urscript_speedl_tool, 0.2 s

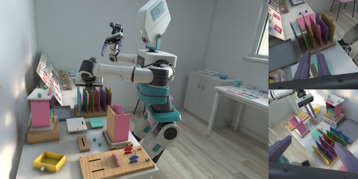R -154 126 1291, -8 64 -76, -86 35 38, 128. L -212 320 964, -10 64 76, 99 0 13, 18. Base. Camera 1305, 3 29 96, 100 -9 0

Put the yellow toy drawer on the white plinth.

speedl(in_tool([0.000, 0.000, 0.000, 0.00, 0.00, 0.00]), a=5) # right
rq_move(0) # right
speedl(in_tool([-0.117, -0.071, -0.050, 0.88, 0.12, -0.68]), a=5) # left
rq_move(220) # left
set_base([0.000, 0.000, 0.00])
